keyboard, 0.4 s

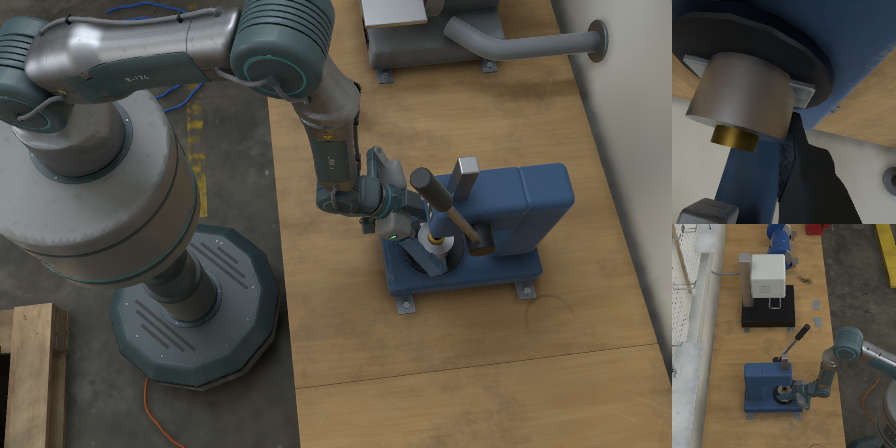R 207 1089 433, 81 58 -4, 5 0 100, 90. Camera 1179, 0 93 37, 100 0 0

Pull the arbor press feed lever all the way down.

> a60 r43 w9
